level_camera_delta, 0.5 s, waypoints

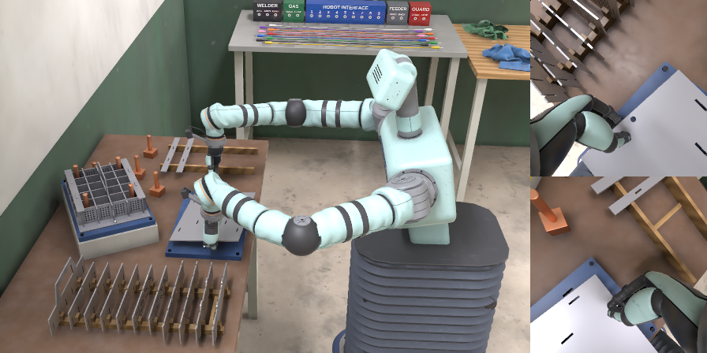R -165 1034 1660, -5 71 -71, 5 71 71, 0, tips 12 37 104, 18 44 106, 3 44 105. L -142 1050 1396, 6 70 71, 5 -71 70, 0, tips 13 -34 103, 18 -49 104, 4 -45 105. Base. Camera 1105, 0 52 85, 100 0 0

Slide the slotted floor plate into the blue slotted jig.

R521497494517475514567t500461500i499535500m500534500 L500502500499500500499t501492497i499506498m500509495
